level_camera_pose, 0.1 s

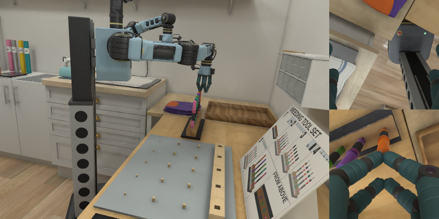R 236 263 1289, 0 100 0, 59 0 81, 0, tips 19 -7 131, 19 6 131, -19 6 132, -19 -6 132. L 16 108 1496, 0 100 0, 21 0 -98, 112, tips 19 66 131, 19 -66 131, -19 -66 131, -19 66 131. Base. Camera 466, 2 29 96, 100 -6 0
R559566572500600500559500581000t500500500i500500500m500500500r500500500 L504527624500600500521500402112t500500500i500500500m500500500r500500500 B500500500

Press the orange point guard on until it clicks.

R559569572500600500559500581000t500506498i500490496m500490496r500510496
